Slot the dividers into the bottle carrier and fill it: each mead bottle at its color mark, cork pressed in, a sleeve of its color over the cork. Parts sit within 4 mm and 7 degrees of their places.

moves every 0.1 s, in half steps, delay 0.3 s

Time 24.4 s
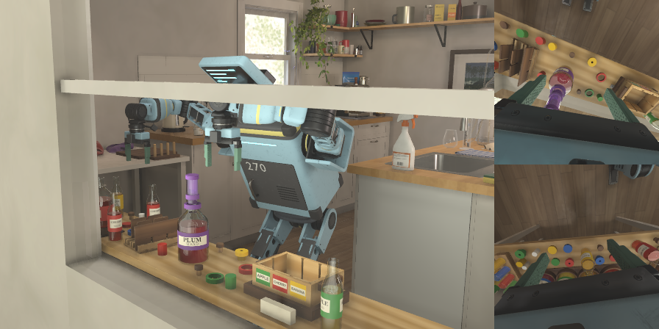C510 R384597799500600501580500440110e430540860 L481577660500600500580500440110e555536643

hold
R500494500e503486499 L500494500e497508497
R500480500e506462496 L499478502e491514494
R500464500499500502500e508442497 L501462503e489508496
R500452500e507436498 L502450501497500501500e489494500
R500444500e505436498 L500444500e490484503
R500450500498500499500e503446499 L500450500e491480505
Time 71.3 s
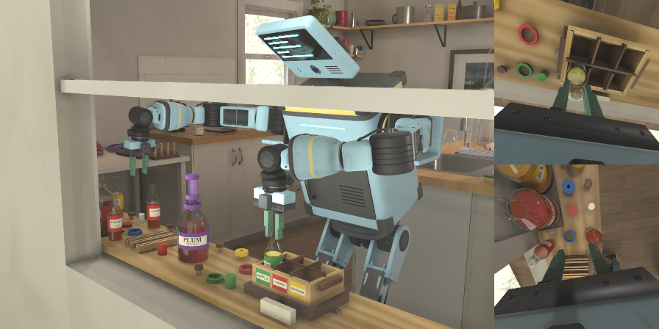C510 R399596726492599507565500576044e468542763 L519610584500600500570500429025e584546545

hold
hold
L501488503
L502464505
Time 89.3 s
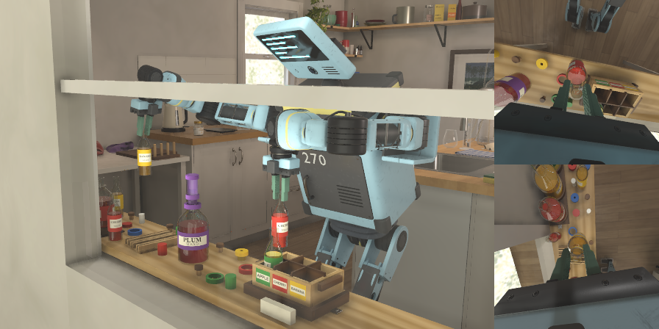C510 R408558719483598512560500580025e467538759 L529596628500600500569500427025e565538559

B500522500
B500521499
B500519499
B500517500
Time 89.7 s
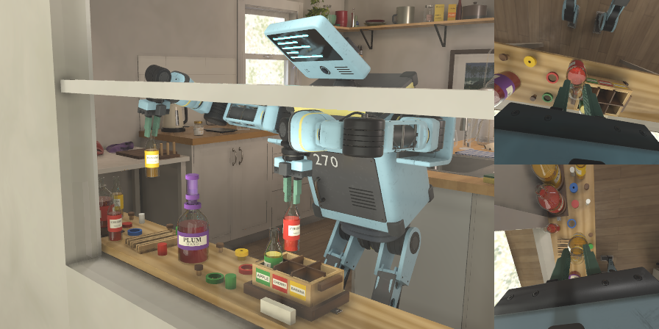C510 R415558712483598512560500580025e473538753 L535596621500600500569500427025e570538553

B500515500
B500513500
B500511500
B500509500
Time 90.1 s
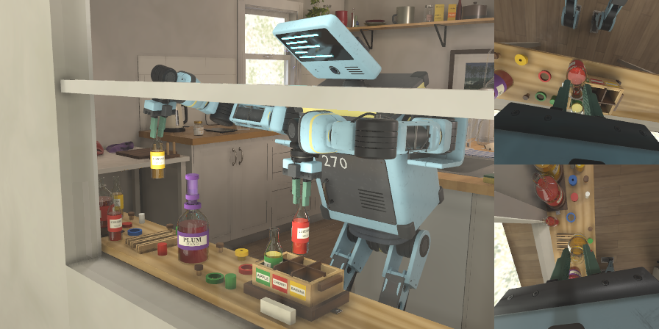C510 R421558706483598512560500580025e480538746 L542596615500600500569500427025e577538546

B500507500
B500505500
hold
hold
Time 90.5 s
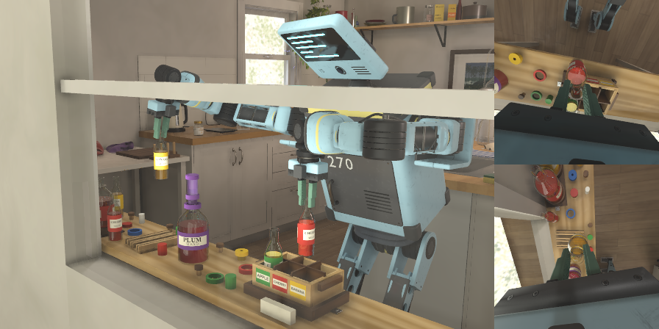C510 R424558703483598512560500580025e483538744 L545596612500600500569500427025e579538543

hold
R531510493 L510476487
R563522482 L521454468
R587530474 L519440445
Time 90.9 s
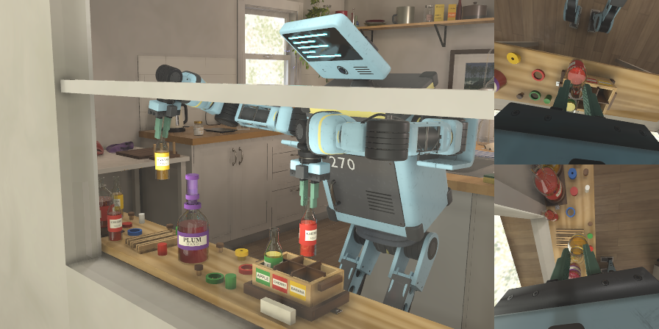C510 R425558702483598512560500580025e484538743 L545596611500600500569500427025e580538542

R596532469 L507442432
R598534463 L483454422
R597530456 L461468418
R593522444 L448480419
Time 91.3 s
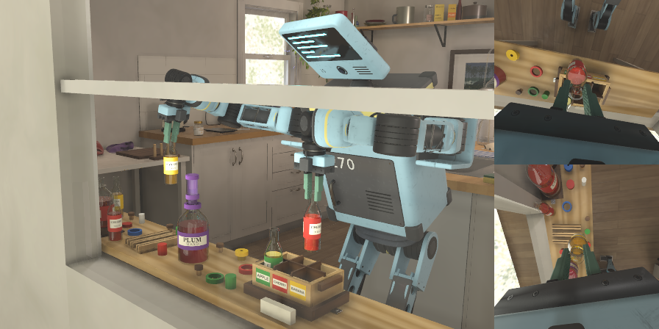C510 R439564698483598512560501580025e489541750 L548586603500600500568500427025e589533536

R588514434 L442488424
R578506421 L443502431
R569496411 L451514440e497506501
R556486402e439472414 L464524456
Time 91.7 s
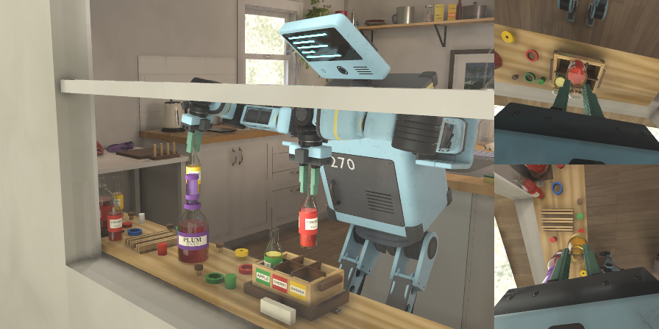C510 R456569689483598512560501580025e490541751 L541580588500600501568500427025e594532532

R545478395e441464399 L477524472
R535474394e446462391 L488516487
R529480393e457462391
R520498394e472456397 Le501500498
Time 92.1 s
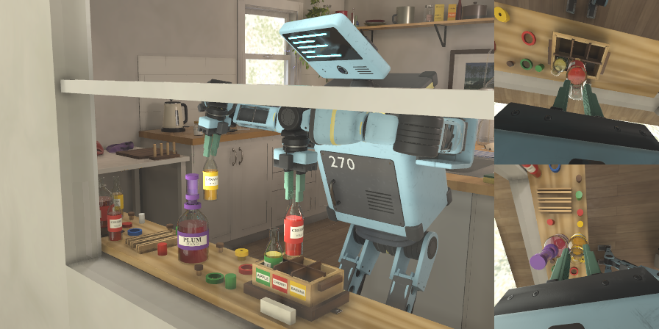C510 R472568668483598512560500580025e477535732 L530584575500600501568500427025e594535532

R514520398e482460403
R510546414500500500500e486482419
R507560428
R504560452
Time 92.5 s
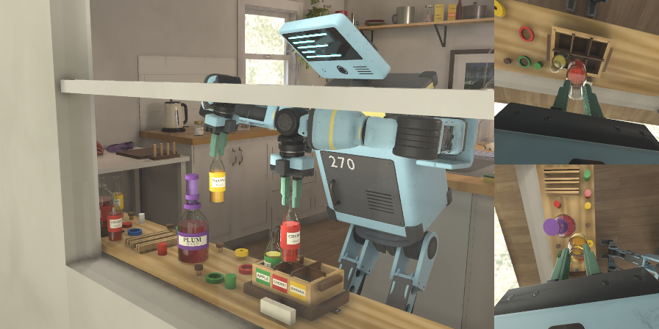C510 R477566648483598512560500580025e471529715 L529585573500600500568501427025e594535532

R503546471
R501526487
hold
hold
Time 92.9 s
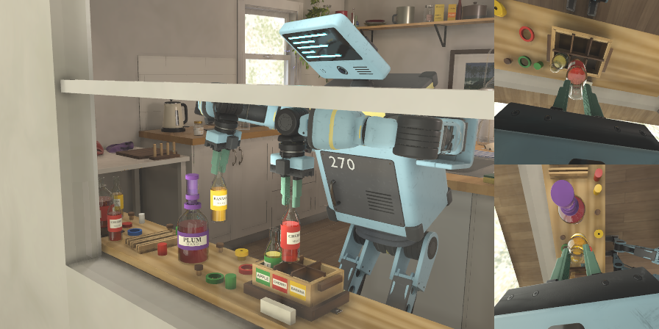C510 R478577633483598513560500580025e468528700 L529585573500600500568500427025e594535532

hold
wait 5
R502496501
hold
hold
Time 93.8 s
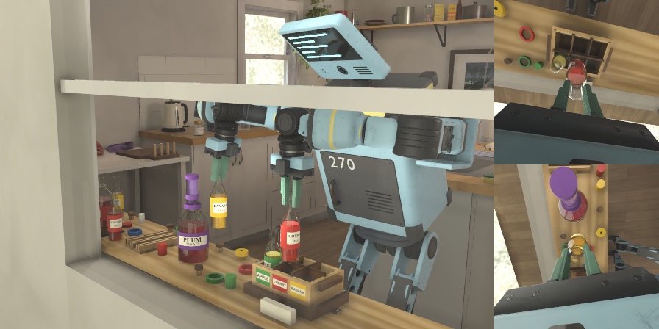C510 R478581631483598512560500580025e468530698 L529585574500600500568500427025e594535532

hold
L503508499
L503518497
L503528499
L501532498
L502536501
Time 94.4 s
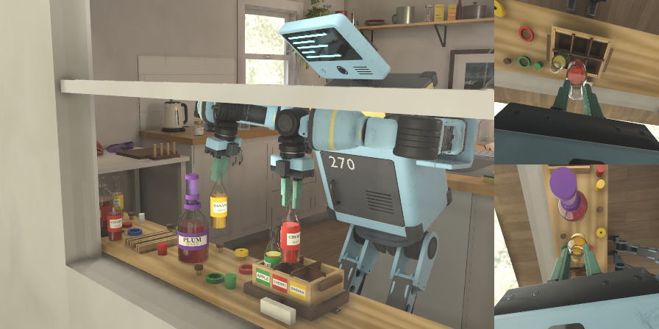C510 R479581631483598512560500580025e468530698 L530587573500600500568501427025e594536532

L500536500
R502498501 L500536500
L500536500
L502534501
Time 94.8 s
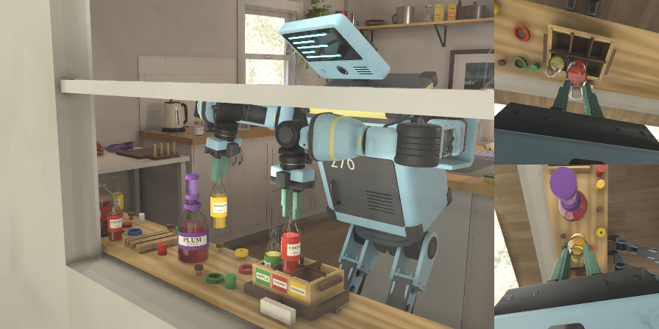C510 R479581631483598512560500580025e468530698 L530594573500600500568501427025e594540531

L502534501
L502536501
L500536500
L500532500
